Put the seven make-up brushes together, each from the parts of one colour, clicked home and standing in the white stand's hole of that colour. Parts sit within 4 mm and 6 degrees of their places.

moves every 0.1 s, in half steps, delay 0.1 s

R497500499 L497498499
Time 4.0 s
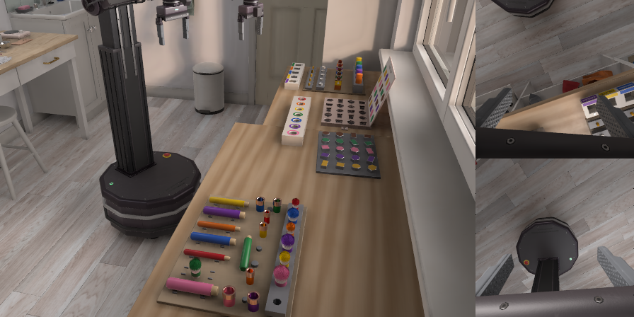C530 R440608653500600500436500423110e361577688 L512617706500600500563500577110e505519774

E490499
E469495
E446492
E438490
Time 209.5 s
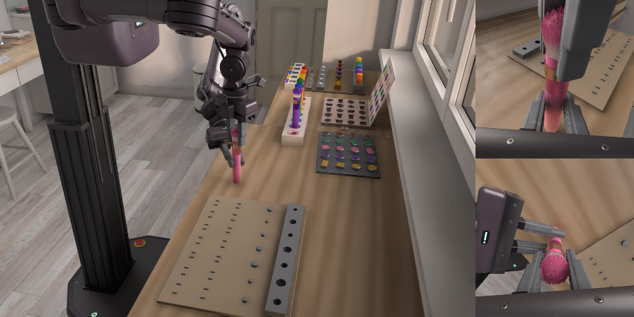C530 R498641514501600500572499431028e478539451 L499658512533542415407500464022e489582628

R498496500
hold
R498498498
R498484498
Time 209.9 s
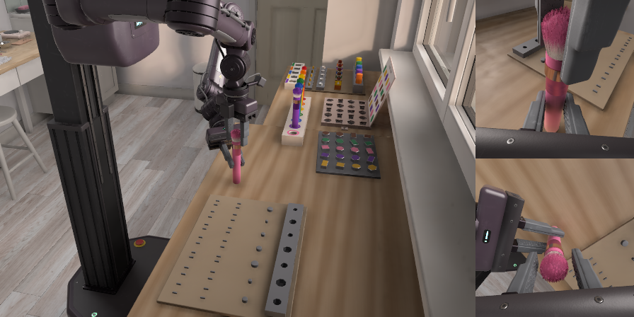C530 R498641514501600500572499431043e478539451 L499659512533542416407500464022e489582628

R498466498500500502526
R496446491
R494430481e483450477
R486440454e469438464 L504496509500496500500
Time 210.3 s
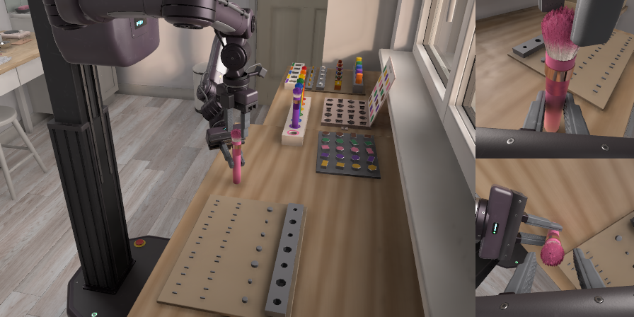C530 R498632513500600500572500431055e477535449 L499659512533542416407500464022e489582628

R480460429e454454443 L515494521500492500500
R475476407e440478425 L531488540500486500500
R473486395e428490418 L546482559500478500500
R473492397e426496426 L554472570500474500500
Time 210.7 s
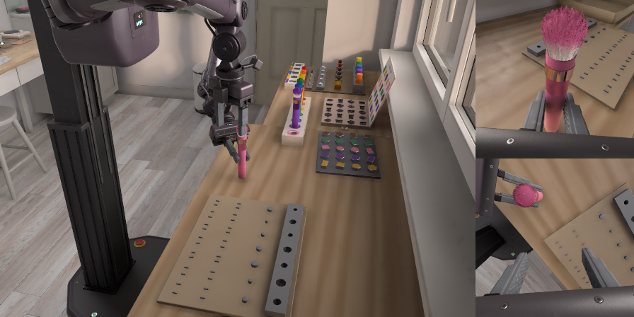C530 R494624496500600500572500431069e467525437 L504657519540542419410500456022e488580631

R474492403e424500435 L558466575500474500500
R479492425e438502452 L558462577500474498500
R487494452e459500470 L556464578500474498500
R492498475 L558472577500474500500
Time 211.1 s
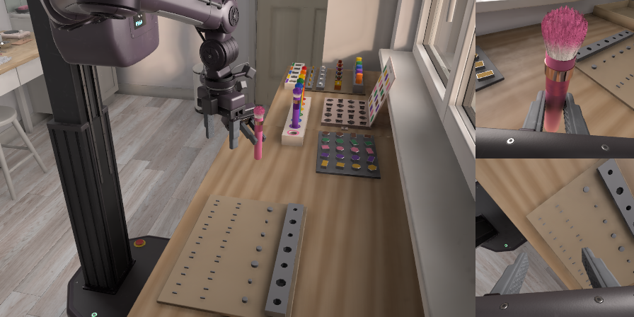C530 R489622477500600501572500431069e450525422 L517649536555542428421500439022e484573642

L561482581500474500500
L559490583500472500500
L559496583500472500500
L559498583502472500500
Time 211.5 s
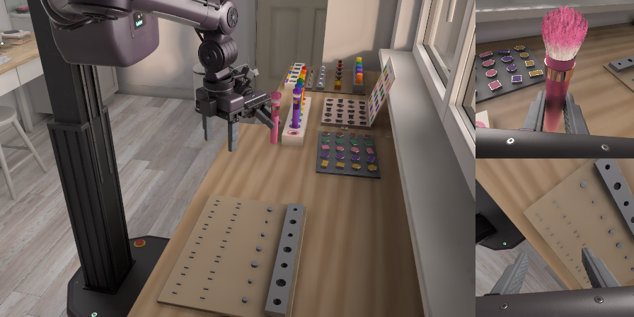C530 R489622475500600500573500431069e448525421 L531646554569543441435499424022e478567650

L559496583502472500500e492482512
L554500578500472498500
L549502571500476498500
L534504550500482498500
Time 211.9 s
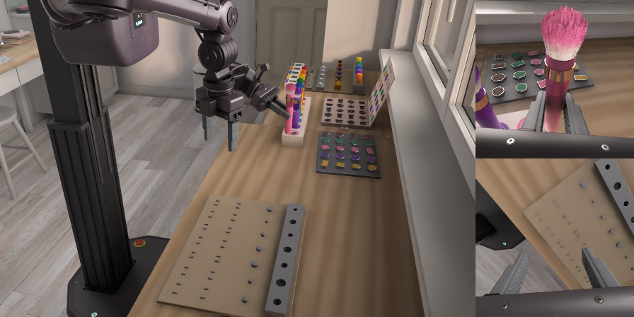C530 R489622475500600500573500431069e448525421 L544646572580542457452500412022e475563653

L519504529500490500500
L507502513500496500500
hold
hold
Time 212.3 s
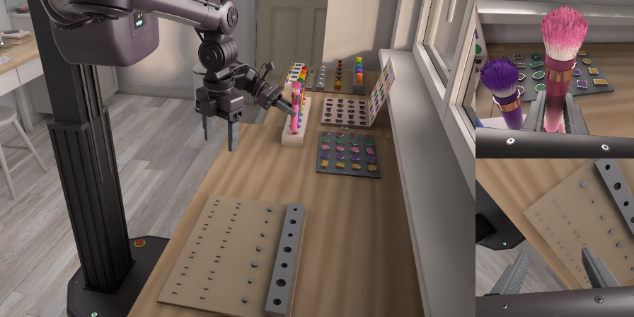C530 R489622475500600500572500431069e448525421 L548647578582542462458500409022e475563654

hold
hold
hold
L497498497
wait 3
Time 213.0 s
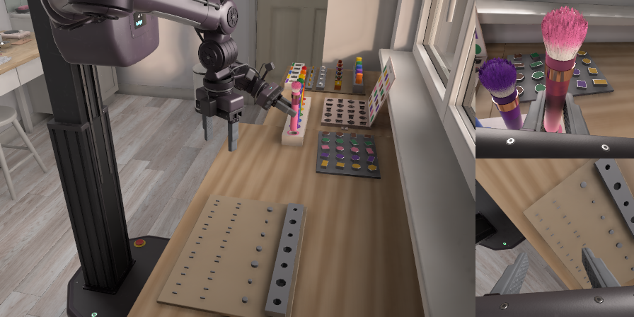C530 R489622475500600500572500431069e448525421 L548647577582542462458500409022e475563654

L498504500
L498512500500500498500
L498520500
L498524500
L498526500
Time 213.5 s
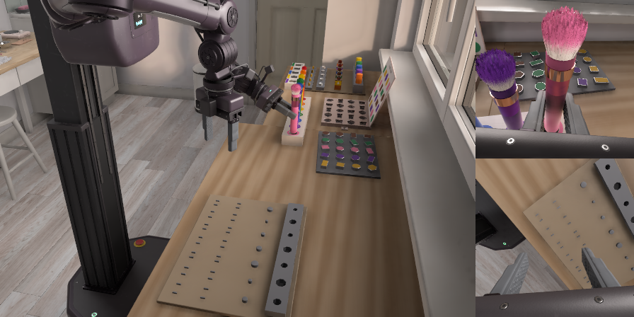C530 R489622475500600500572500431069e448525421 L548650577583541462458500409022e476565652

L498528498
L500526498
L500516498500500500515
L498506498500500498500
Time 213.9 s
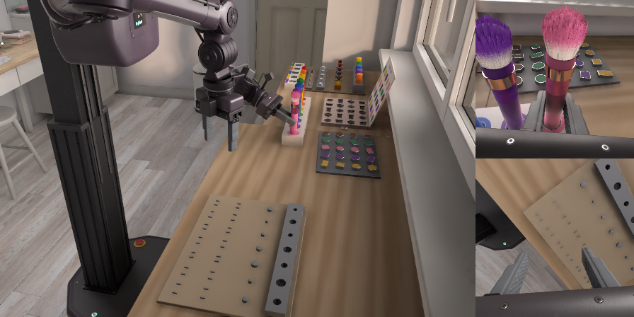C530 R489622475500600500572500431069e448525421 L548656577583542462458500409022e477569650

hold
hold
L496498501
L485492505
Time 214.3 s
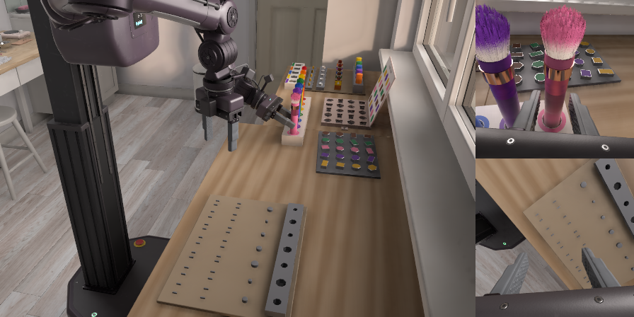C530 R489622475500600500572500431069e448525421 L548657577583541462458500409037e477570649

L470484513
L451468521
L437452528500500500533
L431438530
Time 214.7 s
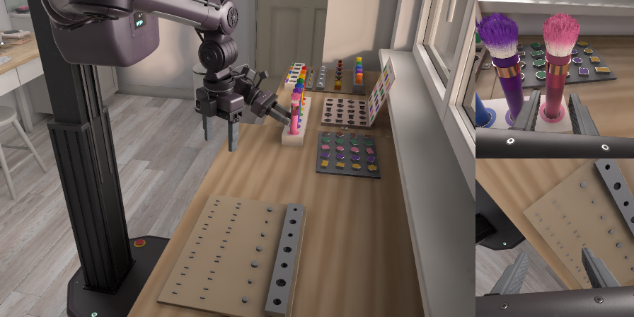C530 R489622475500600500572500431069e448525421 L542653580583541462458500409037e474567653

L433430529
L437428528
L442432525
L457450518
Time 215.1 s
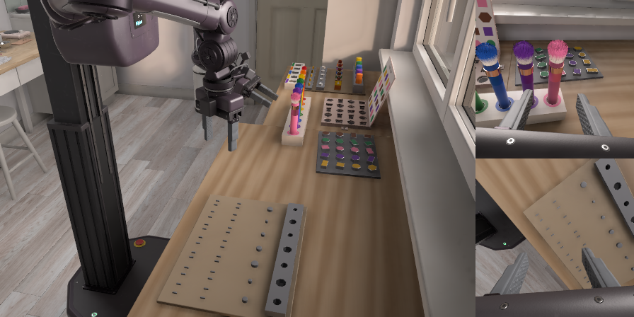C530 R489622475500600500572500431069e448525421 L527639587583541462458500409064e461555663

L472468510
L486484503
hold
hold
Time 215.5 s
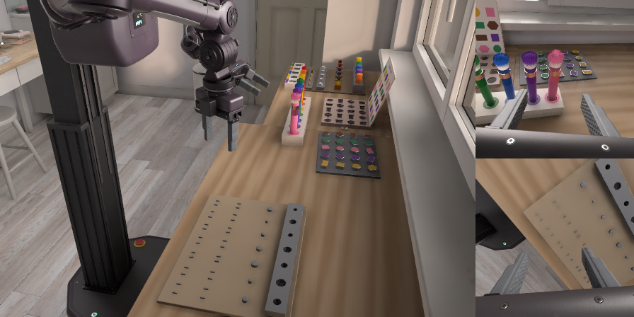C530 R489622475500600500572500431069e448525421 L521631590583541462458500409070e454548666

L498498500
hold
hold
hold
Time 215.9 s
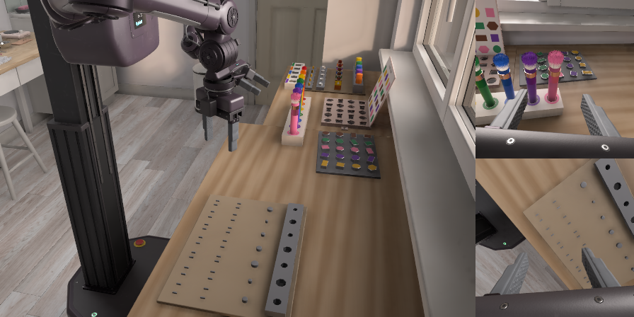C530 R489622475500600500573500431069e448525421 L521631590583541462458500409070e454548666

hold
hold
hold
hold
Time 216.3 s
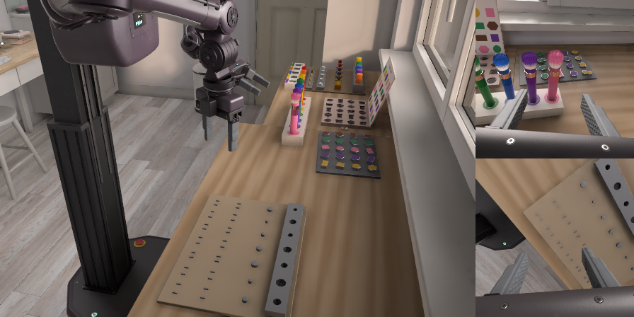C530 R489622475500600500572500431069e448525421 L521631590583541462458500409070e454548666

hold
hold
hold
hold
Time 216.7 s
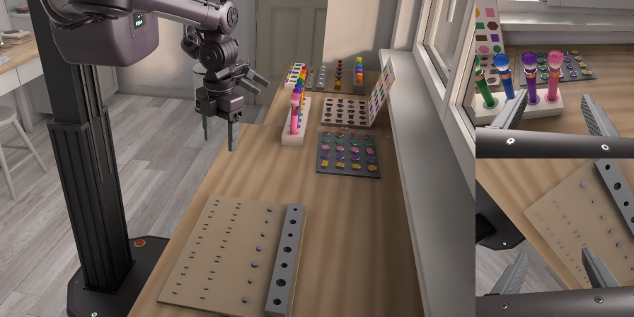C530 R489622475500600500572500431069e448525421 L521631590583541462458500409070e454548666

done
